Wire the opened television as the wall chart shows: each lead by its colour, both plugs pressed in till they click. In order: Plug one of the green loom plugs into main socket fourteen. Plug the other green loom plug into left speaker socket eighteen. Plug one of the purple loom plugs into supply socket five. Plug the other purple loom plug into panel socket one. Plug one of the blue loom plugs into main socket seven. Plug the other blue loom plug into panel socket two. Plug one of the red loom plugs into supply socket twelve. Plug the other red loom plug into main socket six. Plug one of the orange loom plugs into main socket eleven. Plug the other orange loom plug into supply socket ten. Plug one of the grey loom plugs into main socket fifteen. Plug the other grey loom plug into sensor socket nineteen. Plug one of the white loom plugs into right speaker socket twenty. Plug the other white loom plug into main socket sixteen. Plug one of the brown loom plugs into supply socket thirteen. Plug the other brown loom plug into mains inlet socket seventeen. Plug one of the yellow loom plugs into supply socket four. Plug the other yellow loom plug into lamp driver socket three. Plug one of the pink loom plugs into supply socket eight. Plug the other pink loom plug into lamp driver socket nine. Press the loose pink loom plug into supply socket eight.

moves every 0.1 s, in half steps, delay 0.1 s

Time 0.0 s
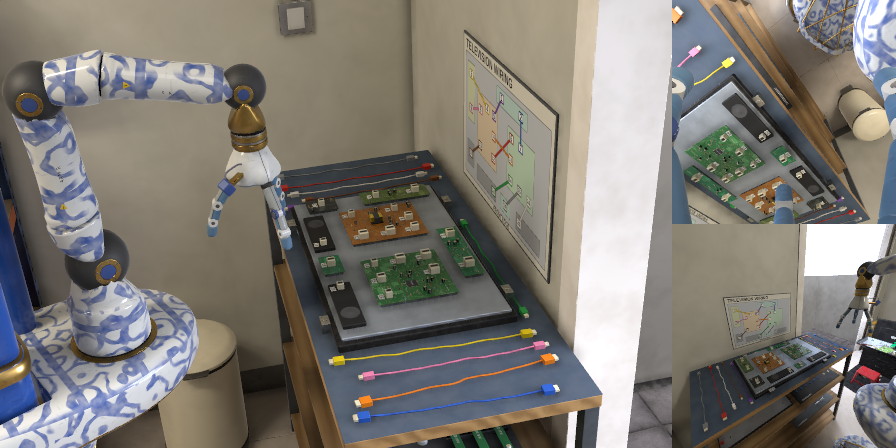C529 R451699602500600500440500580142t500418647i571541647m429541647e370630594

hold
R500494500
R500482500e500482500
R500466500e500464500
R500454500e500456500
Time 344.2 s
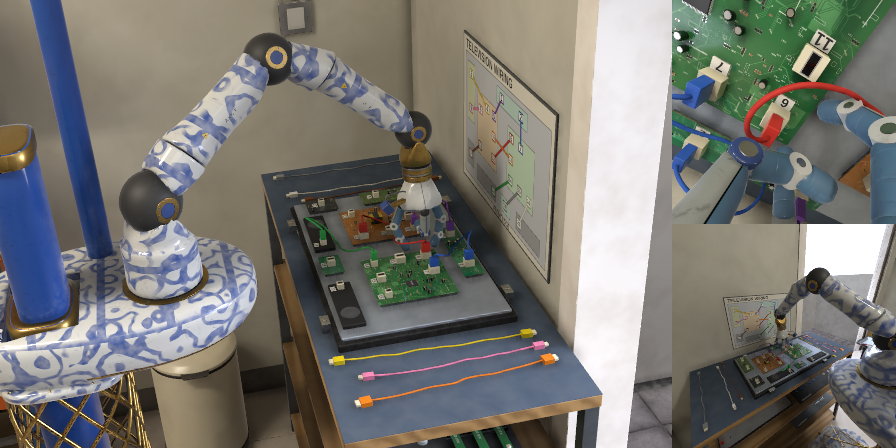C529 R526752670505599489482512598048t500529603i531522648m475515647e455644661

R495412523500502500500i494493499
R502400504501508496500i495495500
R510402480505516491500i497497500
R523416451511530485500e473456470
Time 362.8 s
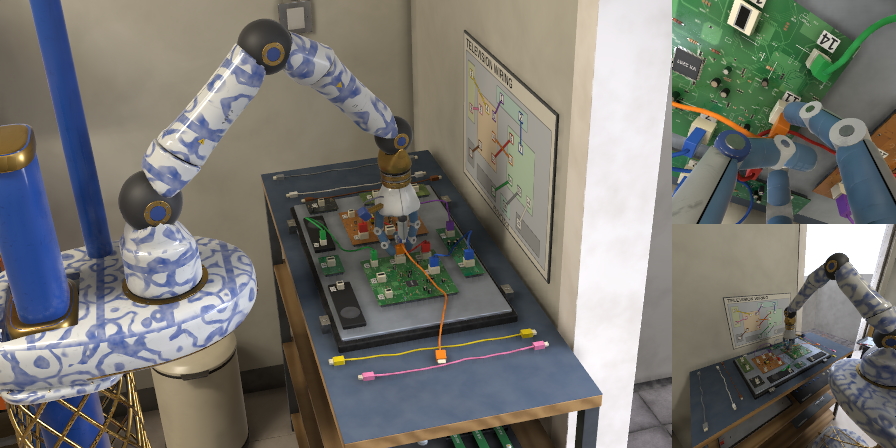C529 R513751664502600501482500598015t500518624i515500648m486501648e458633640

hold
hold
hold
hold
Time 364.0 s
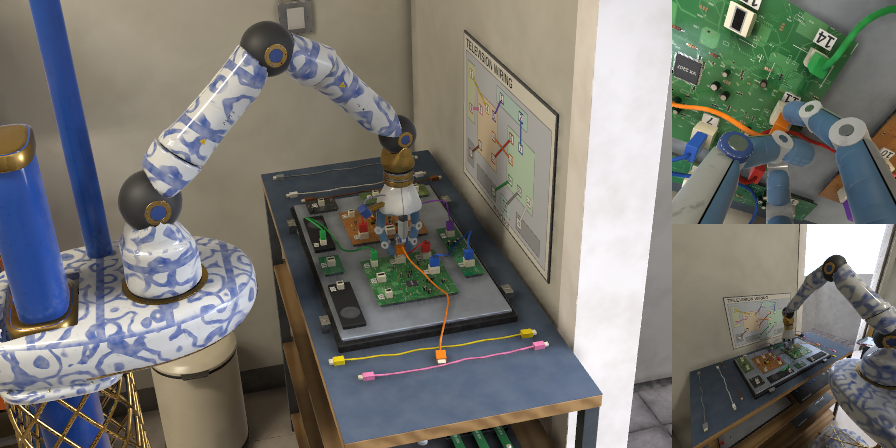C529 R514752664499600498486502599014t500517626i515499648m487501648e459635641

R500514500500490503500
R500516500501498499500
R497516500501506493500
R497516500501512490500t500499498
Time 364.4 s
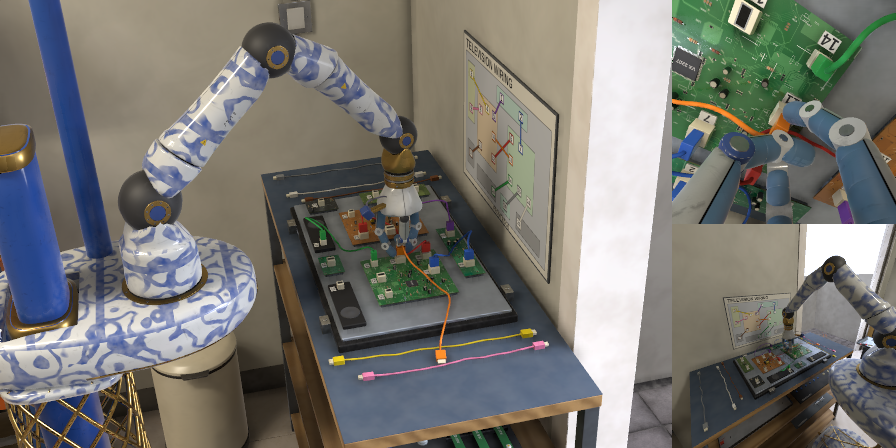C529 R513752664500600498483502598015t500517625i515499648m487500648e459634641

R497518500t500494502
R499514499500500500500t500497500
R501514499500494506500t500500498
R501514499499492510500t500501497
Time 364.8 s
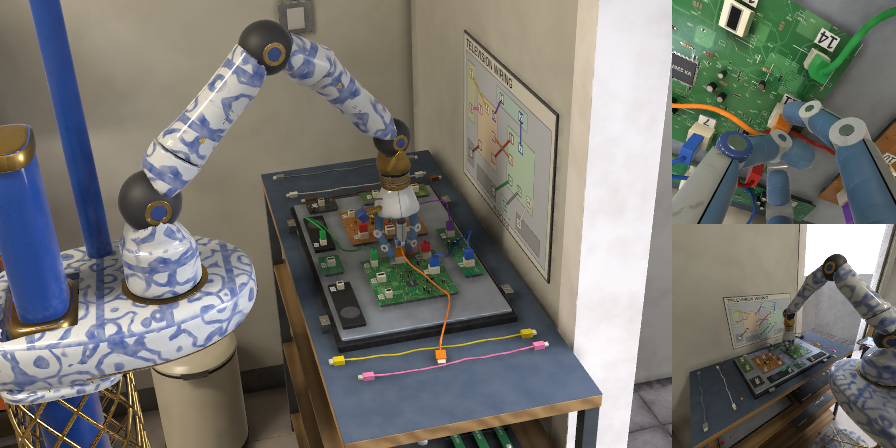C529 R513753664501600498484502599014t500517622i515499648m487501648e459635642

R501516499499496504500
R499516499500502497500
R499514499
Rt500499502
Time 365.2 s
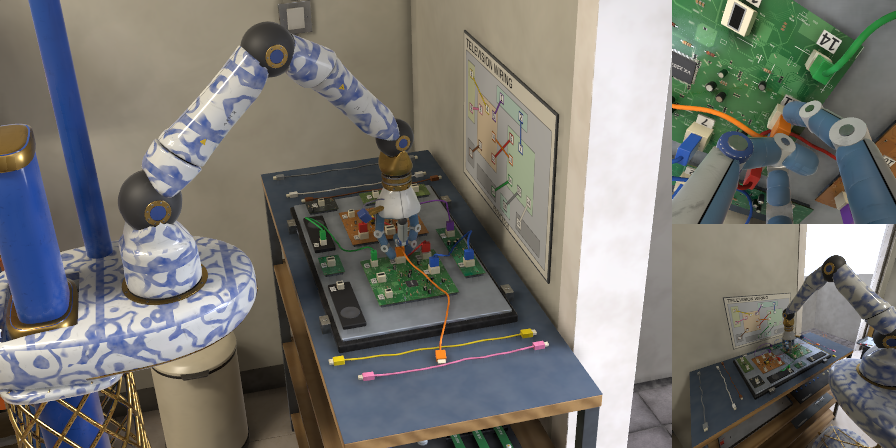C529 R513754664501600498483502599015t500518619i515499648m486501648e459635642

R501510499
R501508499t500499503
hold
Rt500498503
Rt500498503
Rt500498504
Rt500506491i506504500m494504500
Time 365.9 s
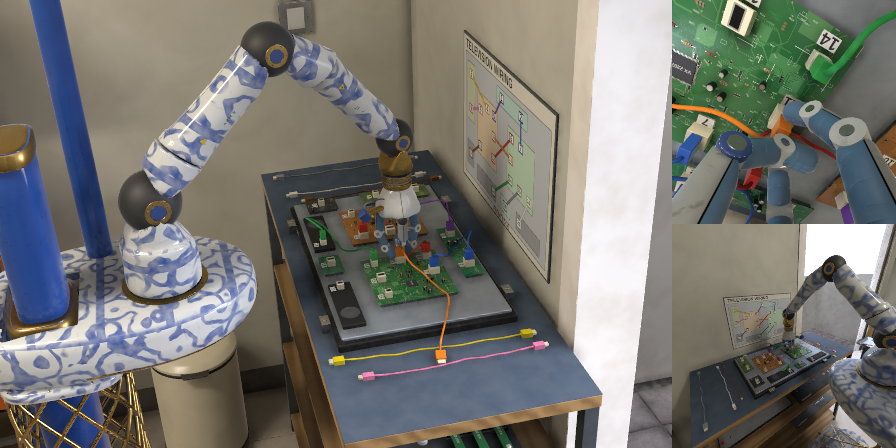C529 R513754664501600498483502599015t500518621i515499648m487501648e459635642

Rt500509487i508505499m492505499
Ri508505499
Rt500505491i508505499m491505499
Rt500502493i507508500m492507500
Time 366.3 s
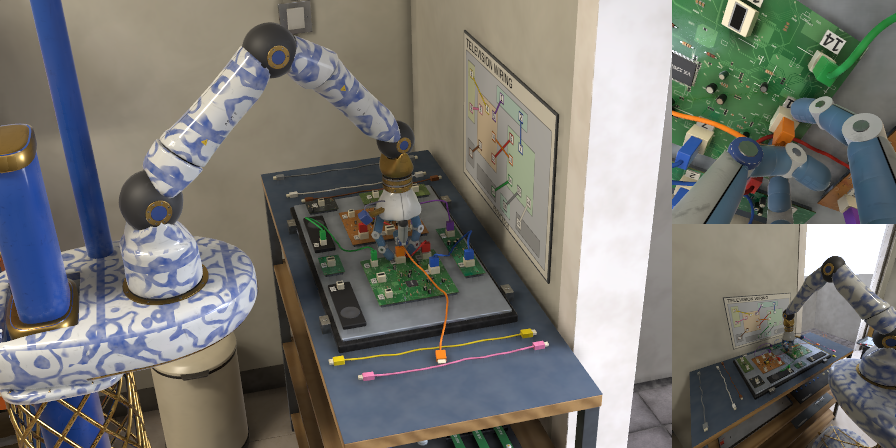C529 R514755663501600498484502599030t500527609i522503647m480505647e459635642

Rt500501494i503508500m495507500
Rt500500495i500507500
Ri499504500m500504500
Ri499503500
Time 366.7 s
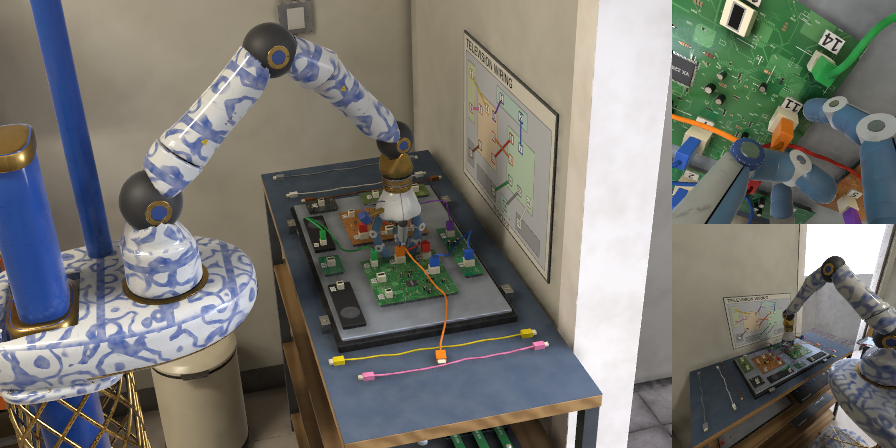C529 R513755664501600498483502599040t500528601i525513647m475513647e459635642

hold
Rt500500501
hold
Rt500501502
R499498501
R497494506
R498488511
R497472519
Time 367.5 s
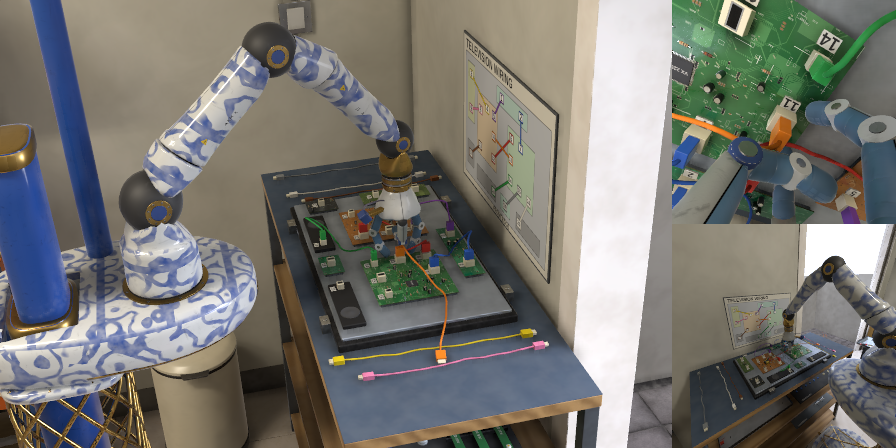C529 R513754664501600498483502599041t500529603i525514647m475514647e459635642

R495454526
R495434526
R497416521500502500500e465470500
R499408510499510501500e462470497
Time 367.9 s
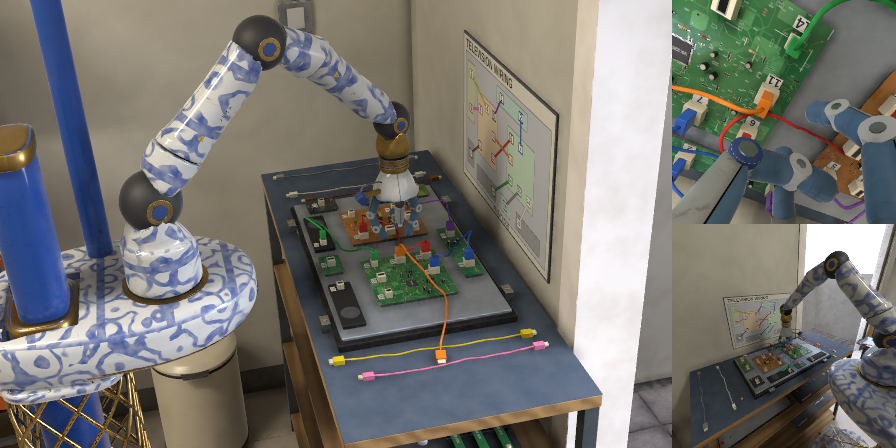C529 R512744669501600498483502599041t500529603i525514647m475514647e455631642

R501414496497522500500
R503432481496538499500
R504448469491552498500
R507464460490564496500
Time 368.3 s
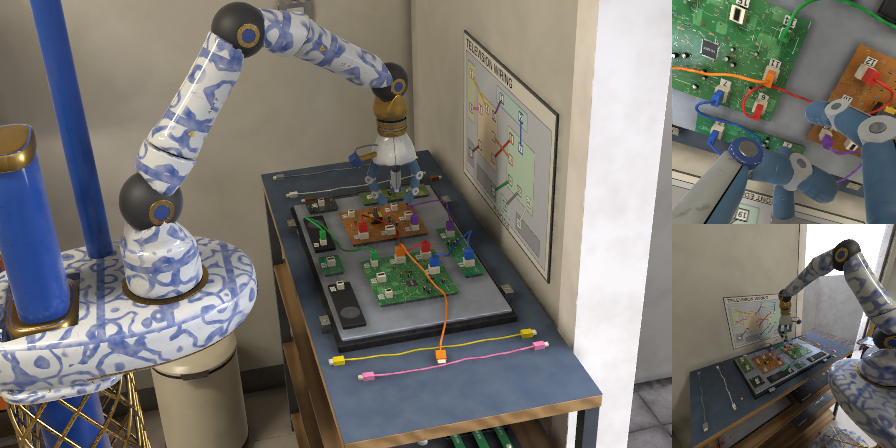C529 R513726669501600496500504600041t500529603i525514647m475514647e447625641

R509474454490570493500
R511484450490572493500
R510492447490574491500
R510500444491572489500
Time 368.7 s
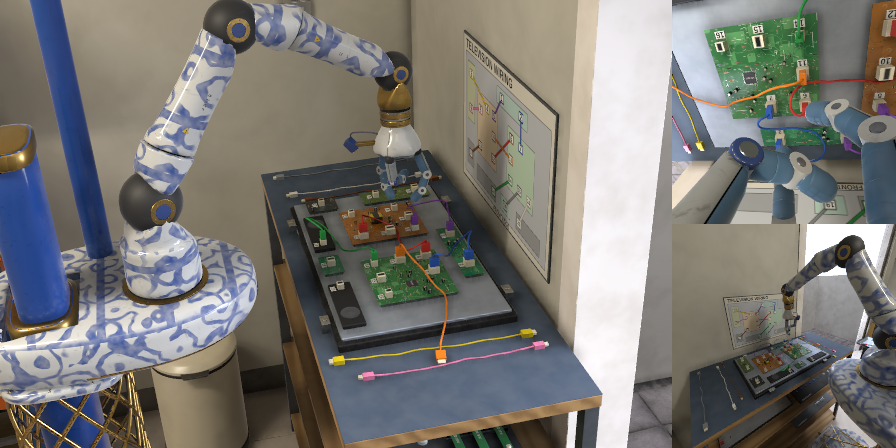C529 R515720657501599487557510582041t500529603i525514647m475514647e444623642

R510502442490572488500
R512504440488572486500
R510506442489570485500
R510506442491572483500
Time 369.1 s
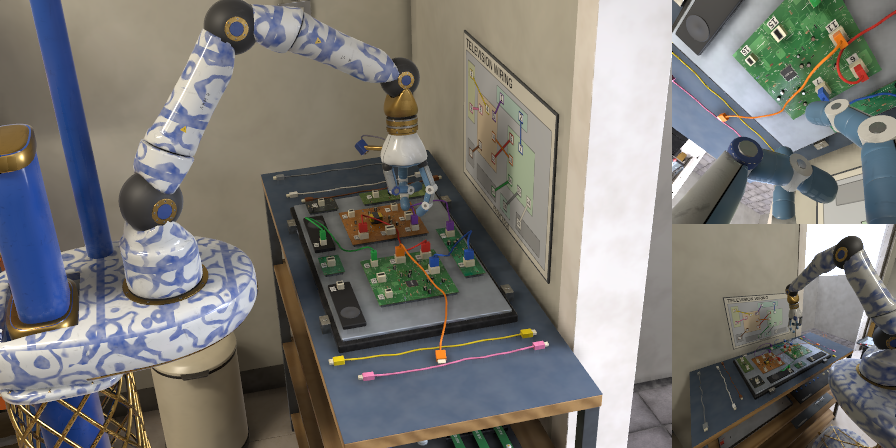C529 R517720645501598480589508545041t500529603i525514647m475514647e444624643

R510506442489572482500
R510506442488570481500e505512521
R510506442489570479500e507514522
R510506442489570476500
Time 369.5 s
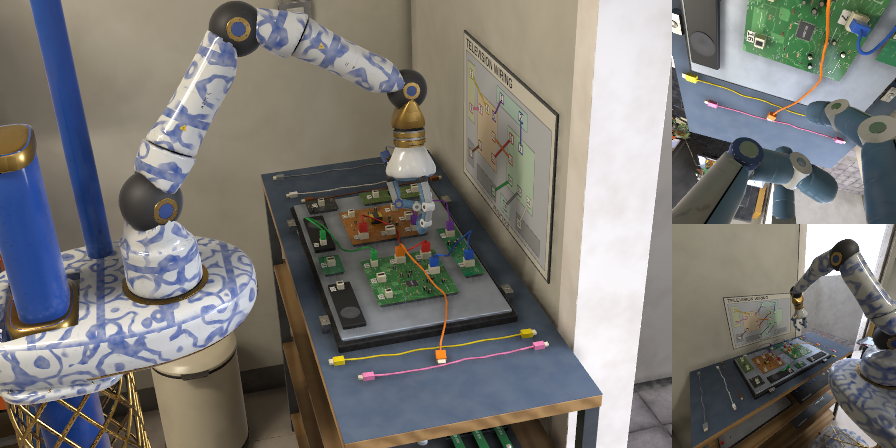C529 R520722630501596471599495484041t500529603i525514647m475514647e446627647

R512506440489568476500
R510506442489568474500
R512506443490568472500
R510510444489564474500
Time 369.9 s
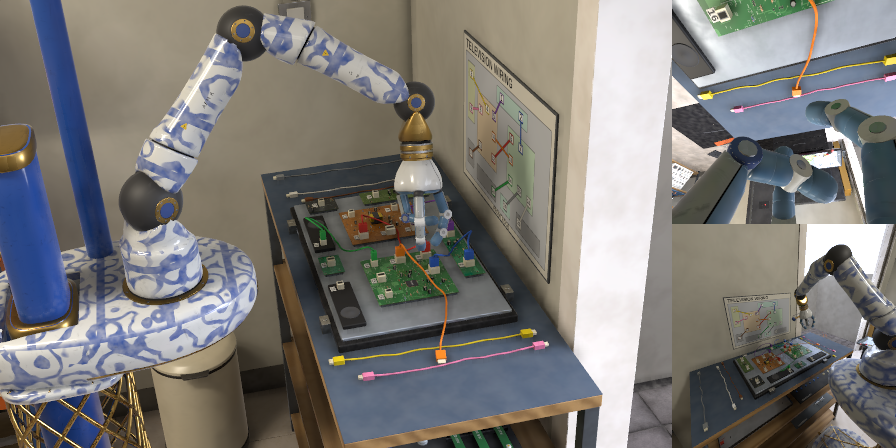C529 R522723617501593464574475437041t500529603i525514647m475514647e449631650

R509518446490558475500
R508532450491548478500
R508544453493540480500
R510554460495530485500
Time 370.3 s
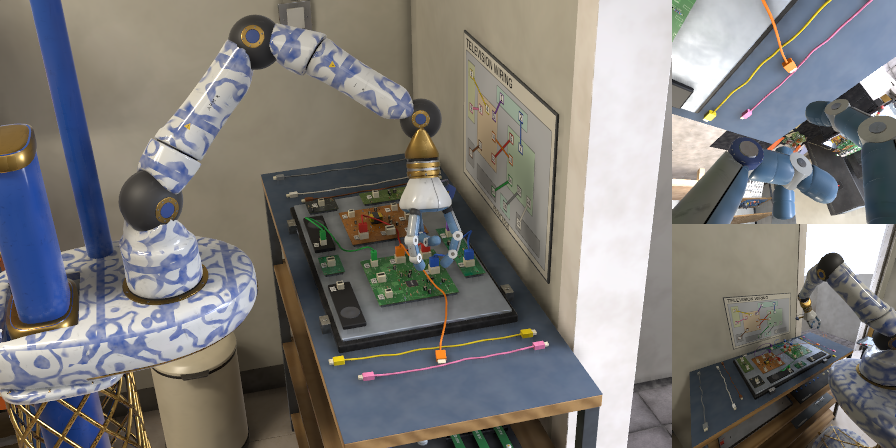C529 R524728606500591458540462417041t500529603i525514647m475514647e453636653

R508562461495524487500
R506566464495522487500
R506566464497522486500
R506558467497520489500
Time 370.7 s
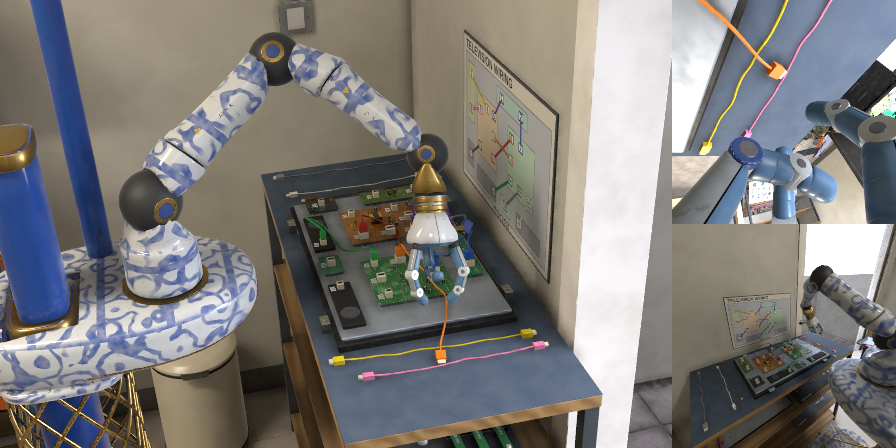C529 R526743596500589455515455412041t500529603i525514647m475514647e463647654

R504550471498516490500
R503534481498512493500
R501520490498506496500
R501510496500502497500
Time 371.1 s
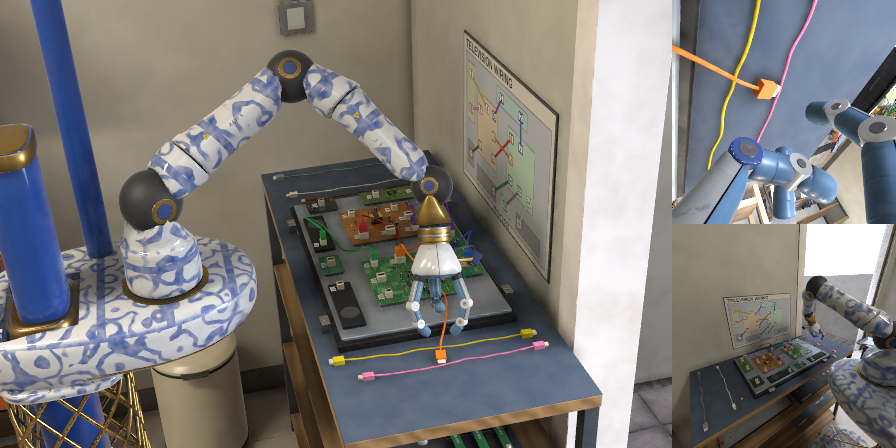C529 R527752591500588453502453412041t500529603i525514647m475514647e467653654

R499502499
hold
hold
R500508503
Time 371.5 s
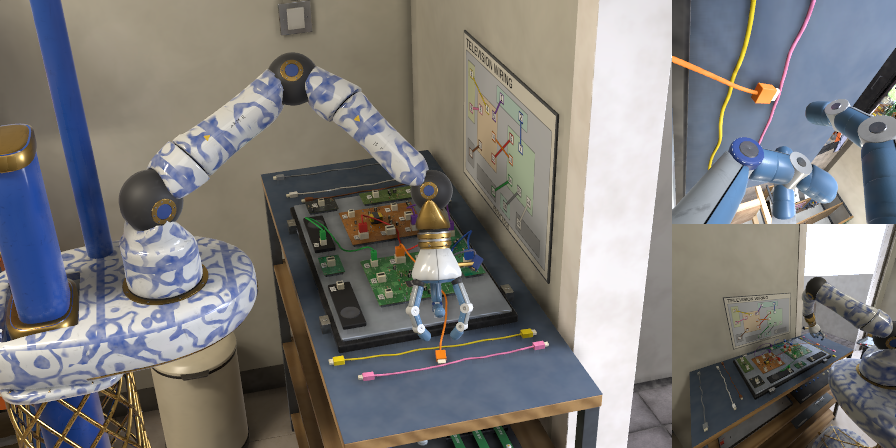C529 R527753590500588453500453412041t500529603i525514647m475514647e467653654

R499520507
R500534511503500500500
R501542514
R499540510
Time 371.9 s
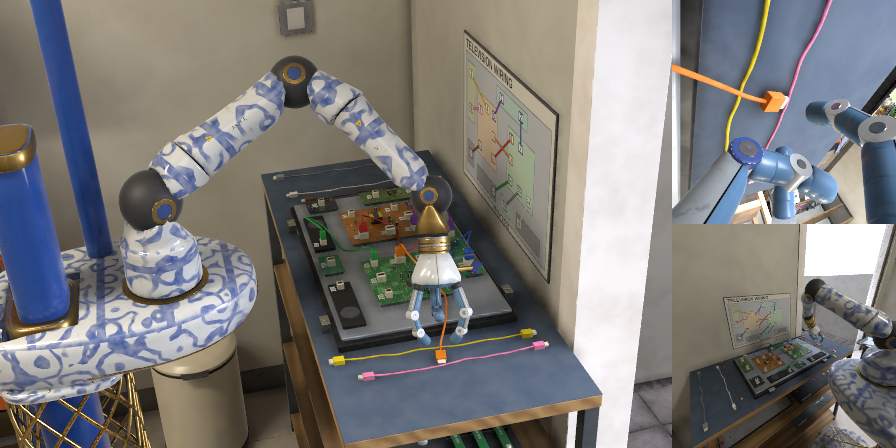C529 R527758592500589454501454411041t500529603i525514647m475514647e469656654

R499534507501500499500
R499522501
R500510500
hold
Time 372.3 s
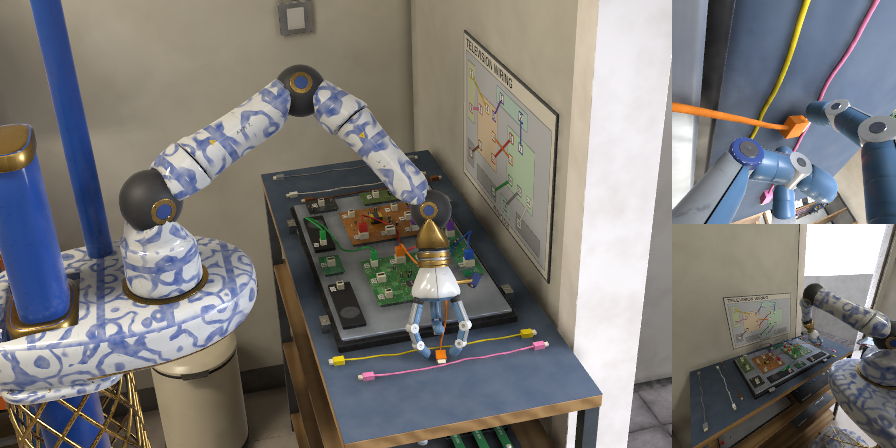C529 R527766593501589454500454411041t500529603i525514647m475514647e471660655

hold
R500500500
hold
Ri492496500m508496500
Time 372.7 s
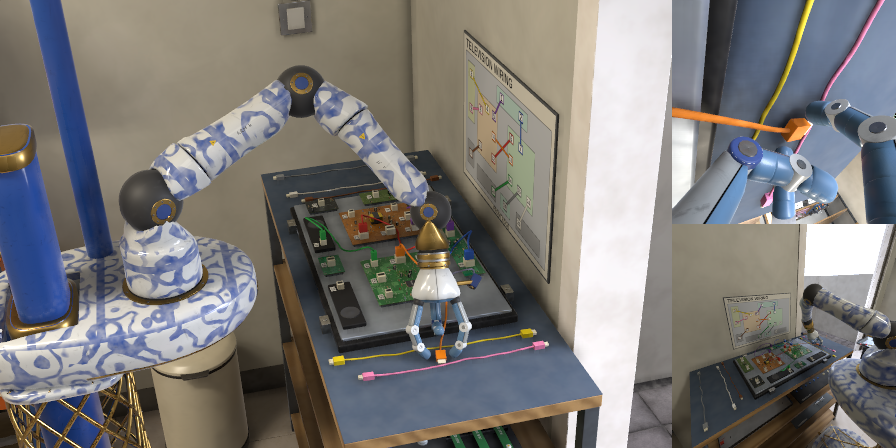C529 R527766594501589455500455411041t500529603i525514647m475514647e471660654

Ri492495502m508496502
Ri492495502m508496502
Ri490494500m509495501
Ri488493497m510494498
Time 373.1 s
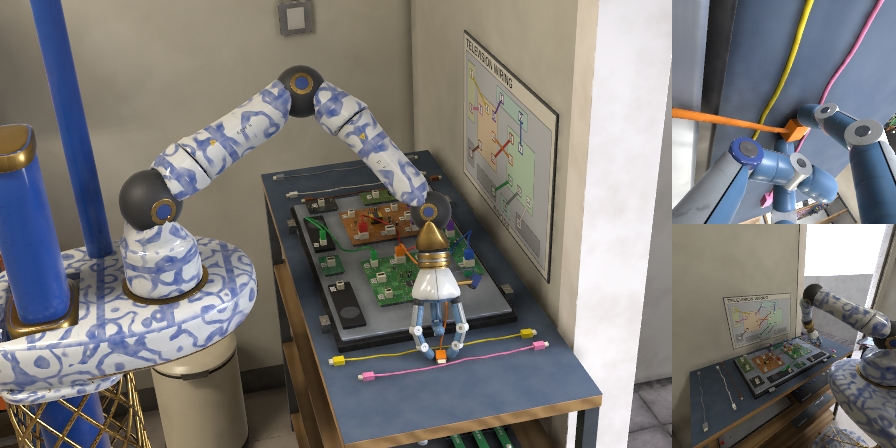C529 R527766594501589455500455411031t500529603i518511649m482510649e471660654

Ri486492496
Ri488493495m512493496
Rm513494495
Ri489494495
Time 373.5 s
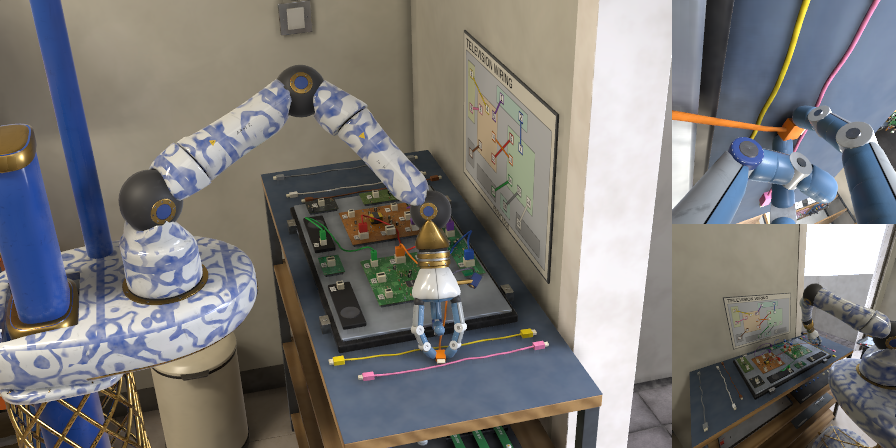C529 R527765593501589454500454411025t500529603i515508650m485507649e470660655

R499504501501500501500
Ri488495495m511496495
hold
hold
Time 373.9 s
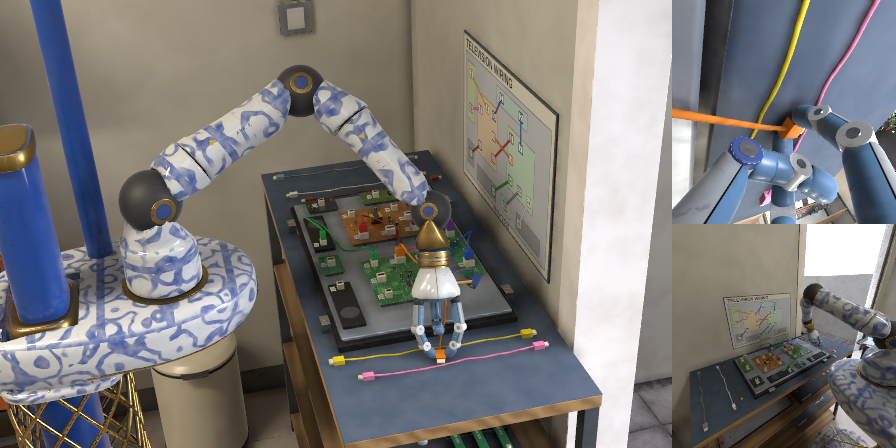C529 R527765593501589455500455411025t500529603i515508650m486506649e470660654

R500490500m511496496
R500476500
R500466500
R500468500
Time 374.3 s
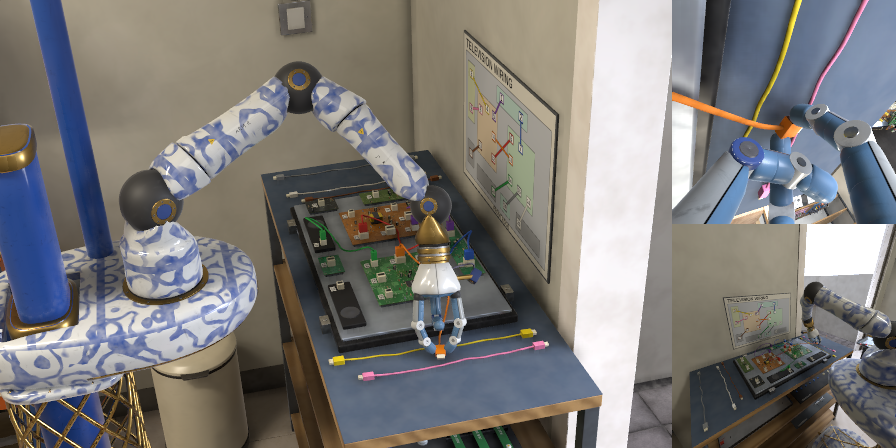C529 R527761594501589455500455411024t500529603i515505649m486504649e469657654

R500480500
hold
hold
hold
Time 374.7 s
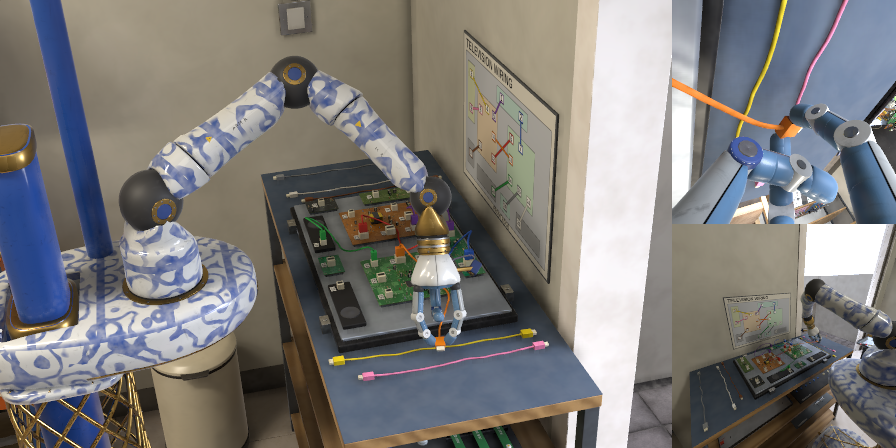C529 R527758594501589455500455411024t500529603i515505649m486504649e468655654

R499488504503500500500
R496474513507500501500
R493456523513500504500
R490438532517498505500
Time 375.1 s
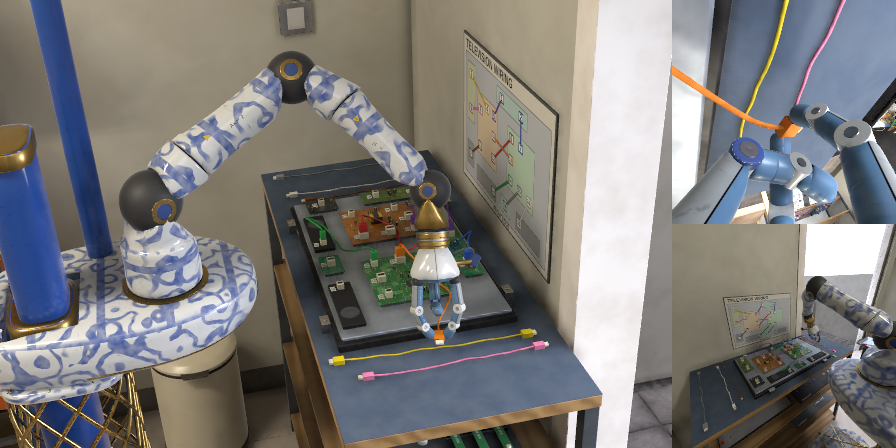C529 R526753597500592460501460408024t500529603i515505649m486504649e466650652

R489422542523498505500
R487414550529498504500
R484420562533496506500
R480436572537496507500e466452469
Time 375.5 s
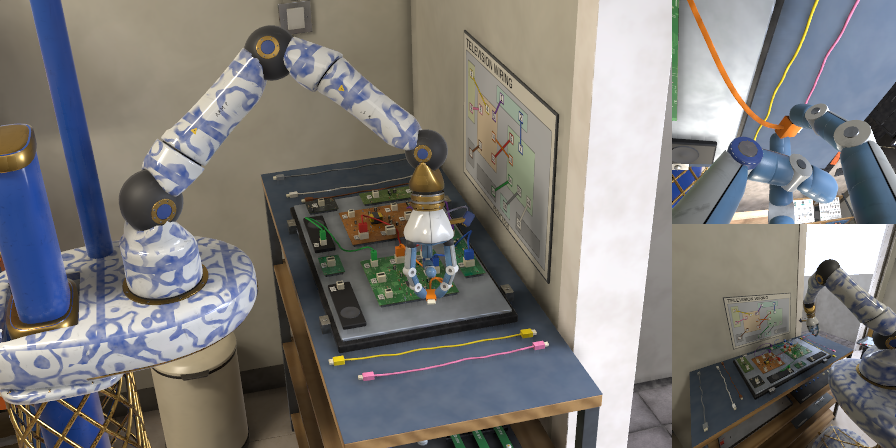C529 R523735609498598479505479402024t500529603i515505649m486504649e457635646

R478456586541496508500
R474470596546494507500
R473476600548494506500
R473480603550496508500
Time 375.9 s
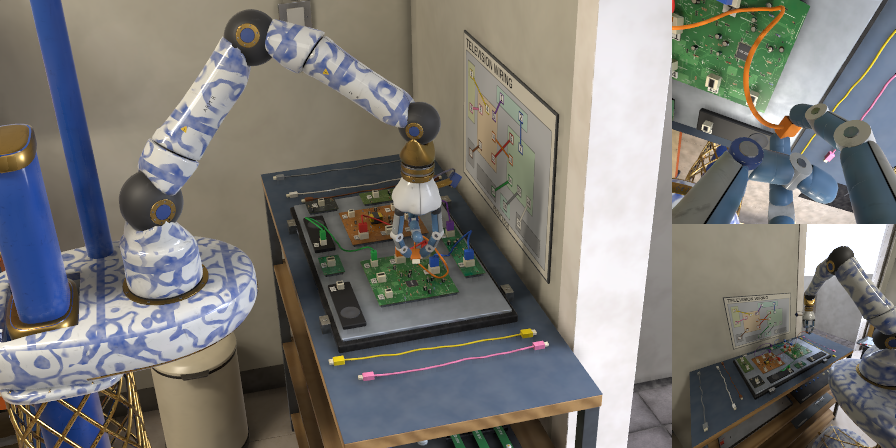C529 R518728630494599511509511401024t500529603i515505649m486504649e451628639

R473486606550496508500
R475490604548494504500
R472498605545494504500
R472506605543496504500
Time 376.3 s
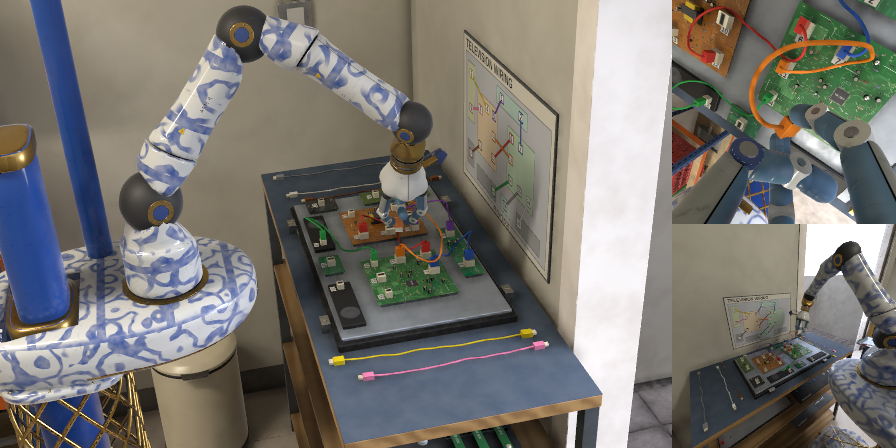C529 R511725654489590543512544411024t500529603i515505649m486504649e450625636

R473514603541498502500
R475518602538498503500e516514509
R477526590531498501500
R481534577526498502500
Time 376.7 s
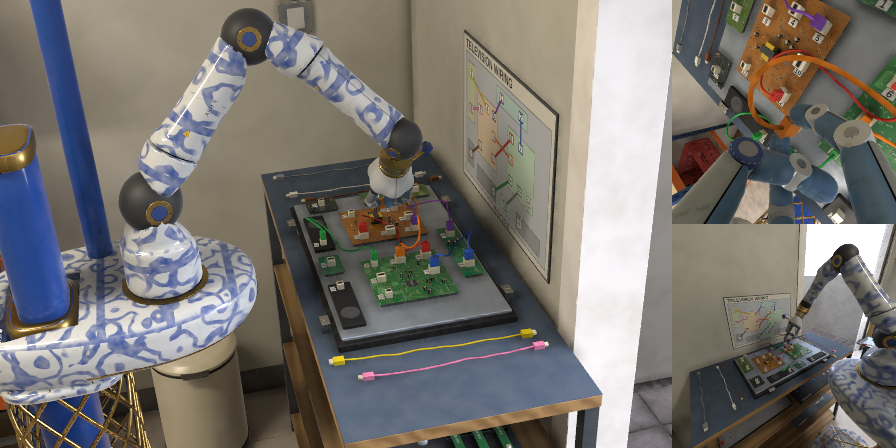C529 R506728674486577563512564424024t500529603i515505649m486504649e452627636

R486542557518500501500
R488548540513500501500
R491546530508500500500
R495540520506500500500
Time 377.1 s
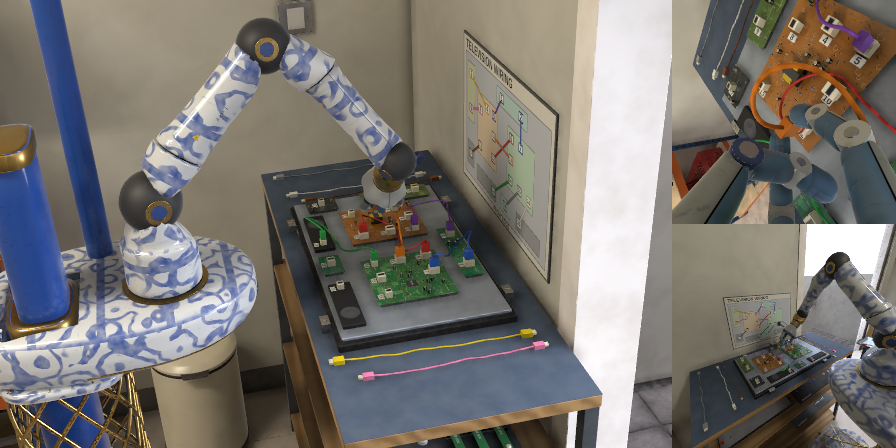C529 R503737686485568571512573433024t500529603i515505649m486504649e457632639

R496530513
R498518509
R499508504501502499500
hold
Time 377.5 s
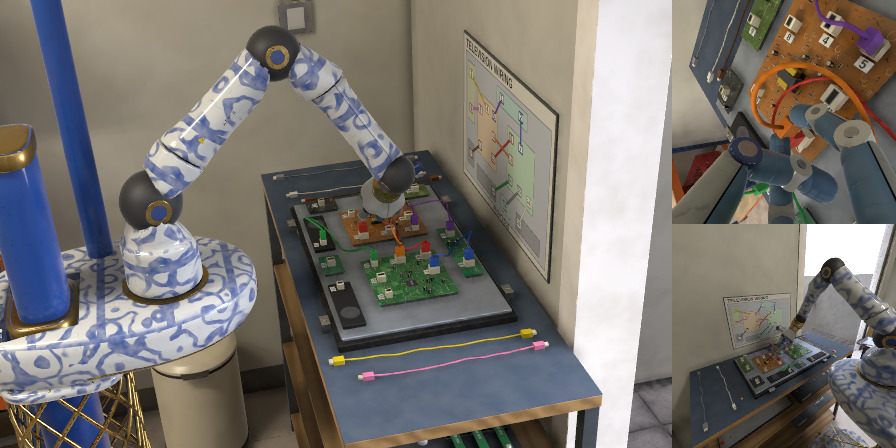C529 R502742689485567573512574434024t500529603i515505649m486504649e461636640

hold
hold
R507502501
R518504501499498499500
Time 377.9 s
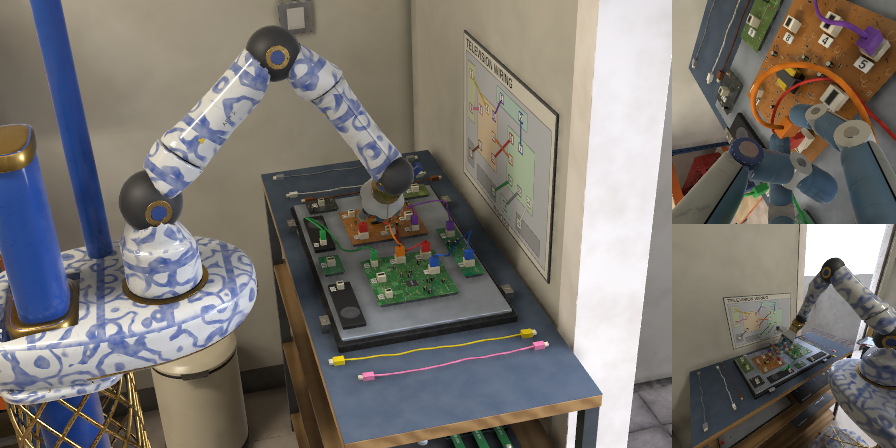C529 R502743689486567573512574434024t500529603i515505649m486504649e461636640

R533506503500498497500
R541508505501498496500
R533514506500498497500
R520514505500498497500
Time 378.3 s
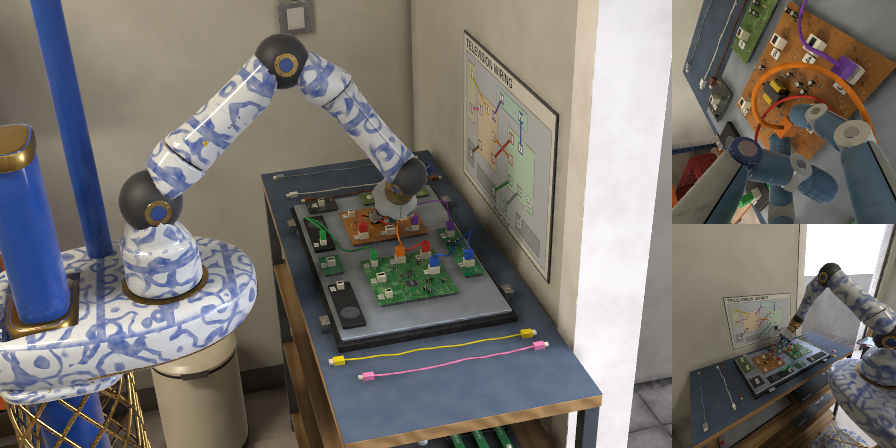C529 R510745690485567572515574434024t500529603i515505649m486504649e465642641

R507510504500500497500
R497508503
hold
R500502500
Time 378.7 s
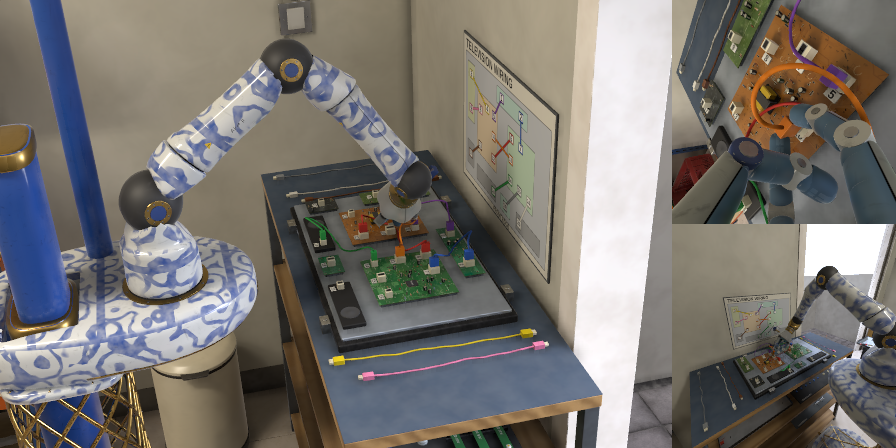C529 R511747691486567572516574434024t500529603i515505649m486504649e466643641

hold
hold
R499500501
R496504502
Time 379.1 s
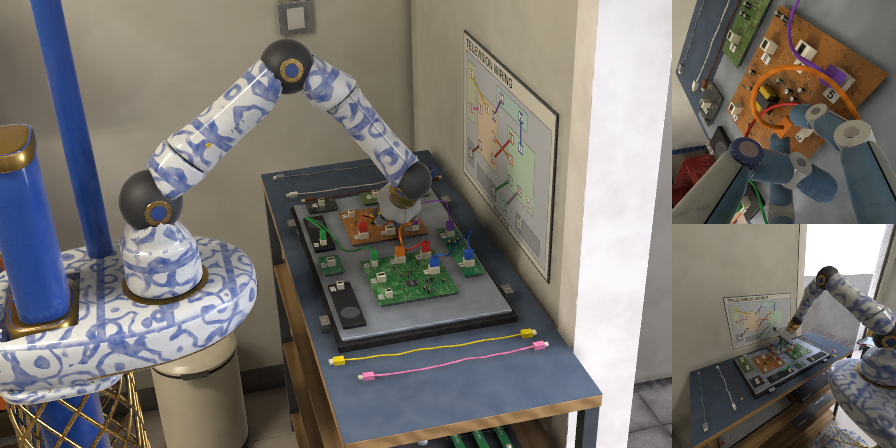C529 R511747691486568572516574434024t500529603i515505649m486504649e466643641

R496506502
R496506502
R496504502
R497504500
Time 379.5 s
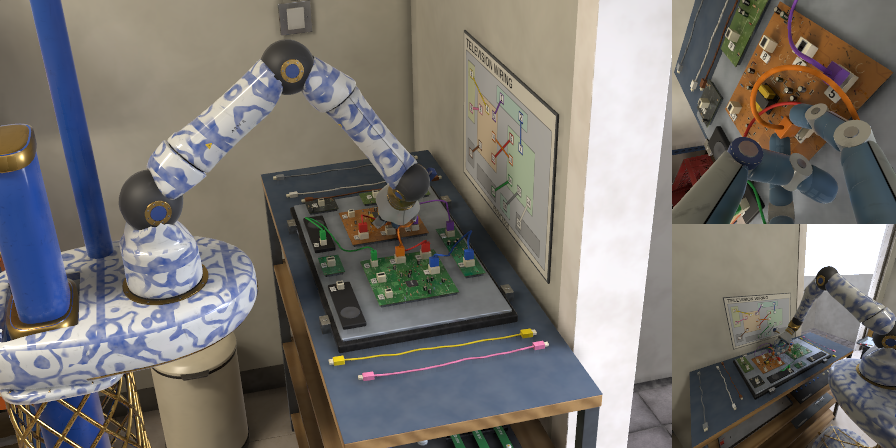C529 R510748691486568572516574434024t500529603i515505649m486504649e466643642

R499504501
R500506500
hold
R500504500
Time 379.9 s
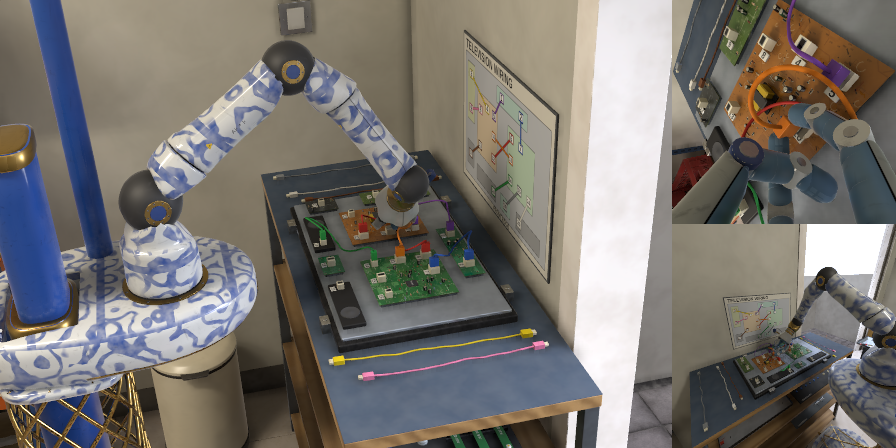C529 R510749691486568572516574434023t500529603i515504649m486502649e467644642

hold
hold
R499502501493500499500
R500502503483500498500
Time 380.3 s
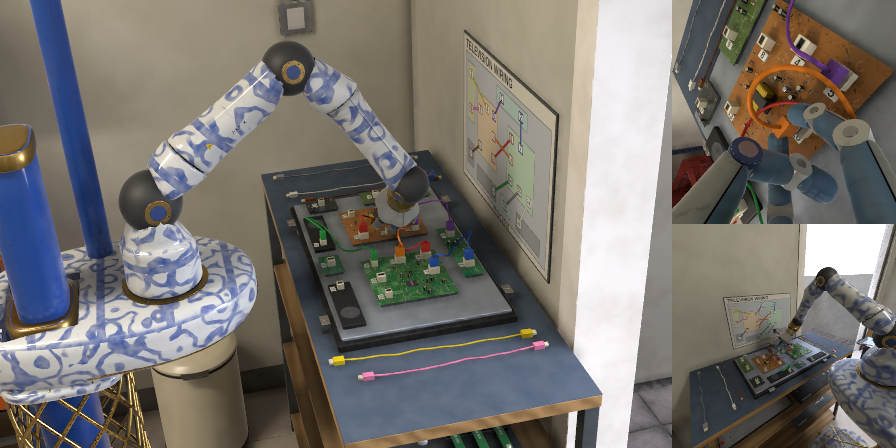C529 R510749691486568572516573434023t500529603i515503649m486502649e467644642

R500502506474500495500
R499502507467500494500e461484548
R499502507460500493500
R499502507457502493500
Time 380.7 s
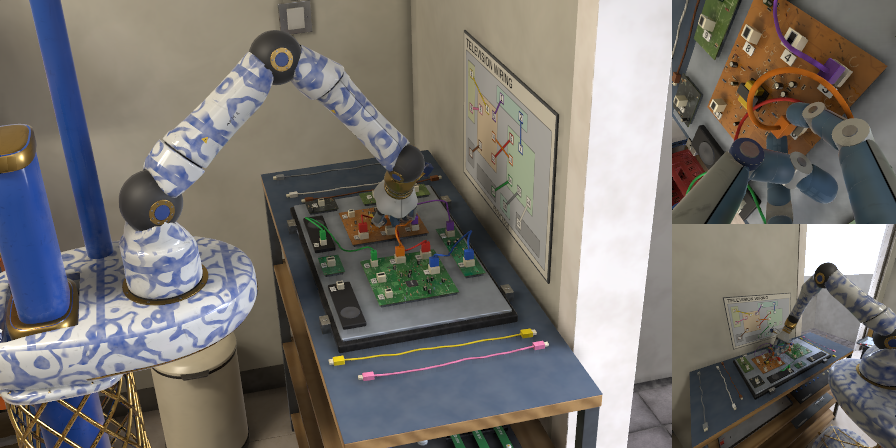C529 R510750691489582557518558420023t500529603i515502649m486501648e461641648

R499502507454502493500
R500504508454500493500
R499504510456500492500
R499504507459502492500
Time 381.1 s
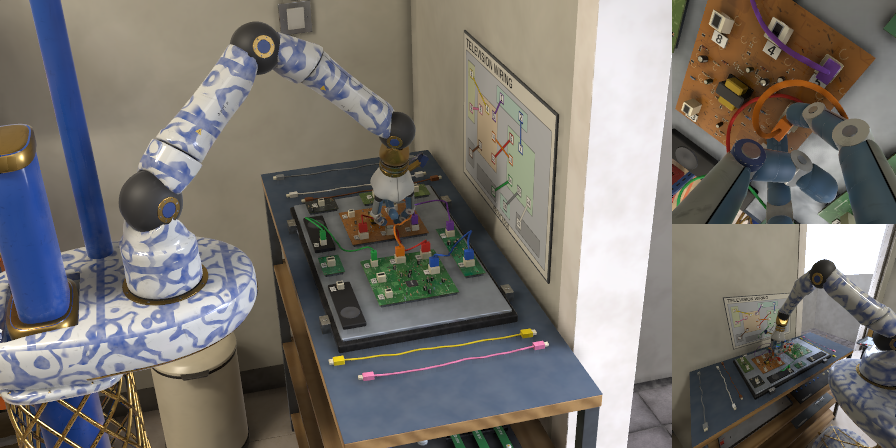C529 R510750692493596528520529406022t500529603i515502649m487501648e452640661

R499504507460502493500
R499504507463500493500
R500504506473500494500
R500502503484500496500
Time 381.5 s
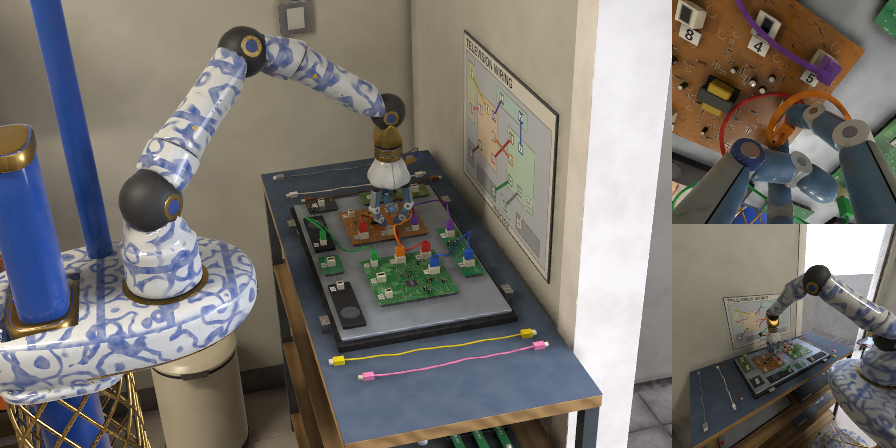C529 R510751693498600499520500402022t500529603i514503649m487502648e443647675

R501502499497500500500
R501502499507500501500
R500502497
R500502497503500500500
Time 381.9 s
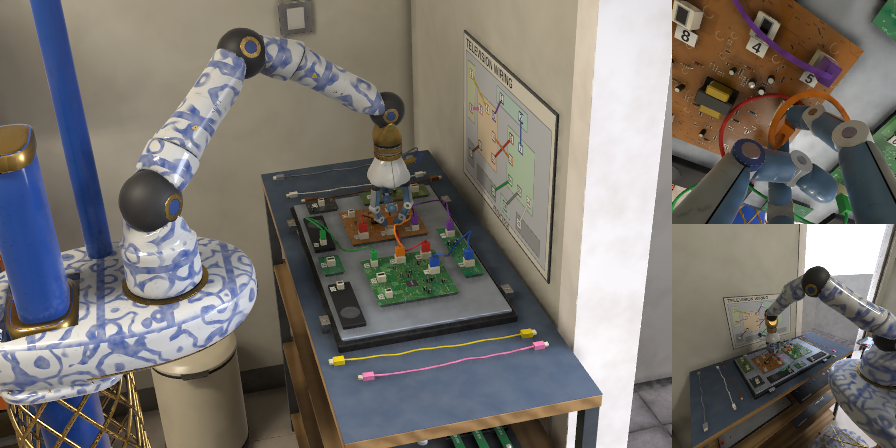C529 R510751693498600501520501402021t500529603i513503648m487502648e443647674

hold
hold
Rt500490516
Rt500488519
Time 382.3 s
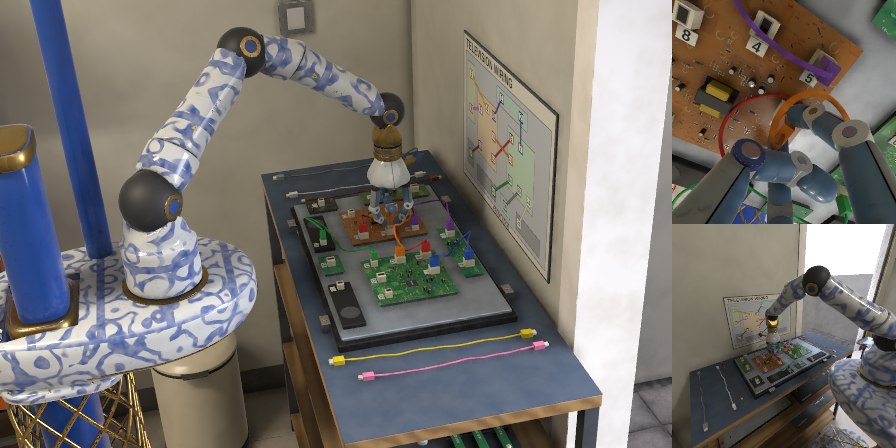C529 R510751693498600501520502402022t500529603i514503649m486502648e443646674

Rt500489517
Rt500494509
Rt500498505
Rt500499504
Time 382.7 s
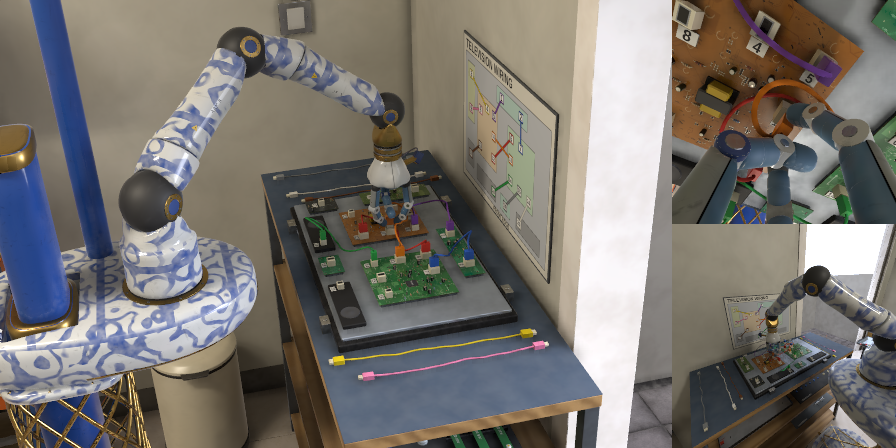C529 R510751693498600501520502402015t500517622i515502649m486501648e443646674

Rt500499504
hold
hold
hold
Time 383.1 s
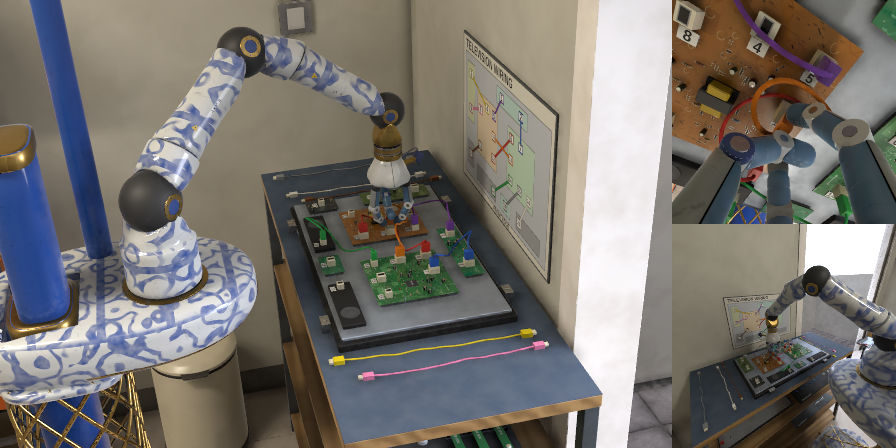C529 R510751693498600501520502402015t500517625i515502649m486501648e443646674

R500504497507502498500
R500506494514506497500
R498508493513508495500
R498510496507510495500
